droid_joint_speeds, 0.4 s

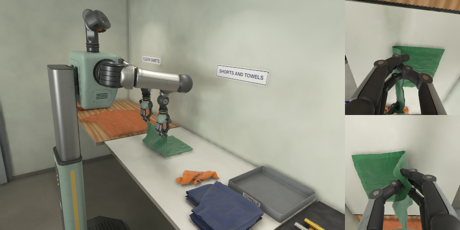R joints 84 20 -104 101 -76 -12 -9, 473 -58 154, 5 -1 -100, -100 0 -5, 1, tips 0 -3 141, 23 3 143, 0 16 147, -23 1 143. L joints 90 40 -105 112 -75 -9 -19, 476 182 188, 6 0 -100, 100 0 6, 0, tips 0 -4 140, 23 6 142, 0 -14 150, -23 4 143. Torso joints 865. Base. Camera -280 -1227 722, 55 78 -30, 83 -56 5

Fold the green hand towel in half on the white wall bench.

[-0.01, 0.00, -0.03, 0.23, -0.02, -0.07, 0.23, 1.00, 0.000, 0.000, 0.000, 0.000, 0.000, 0.000, 0.000, 0.000, 0.000, 0.000, 0.000, 0.000, -0.03, 0.10, -0.01, 0.27, -0.03, -0.10, 0.17, 1.00, 0.000, 0.000, 0.000, 0.000, 0.000, 0.000, 0.000, 0.000, 0.000, 0.000, 0.000, 0.000, 0.004, 0.075, -0.007, 0.000]
